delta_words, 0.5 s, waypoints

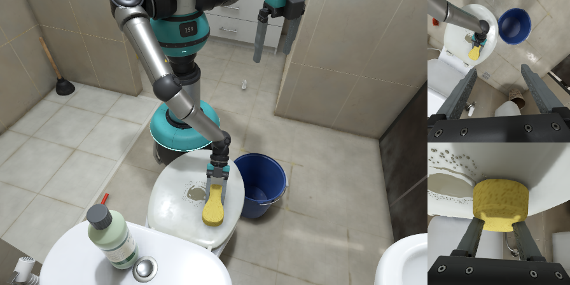R 40 862 449, -8 70 -71, 99 0 -11, 44. L 159 335 580, 0 100 0, 88 0 47, 80. Camera 1314, 3 76 65, 100 -4 0

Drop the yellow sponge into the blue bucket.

R left 2 down 4 away 1 tipaway 0 close 5 L right 0
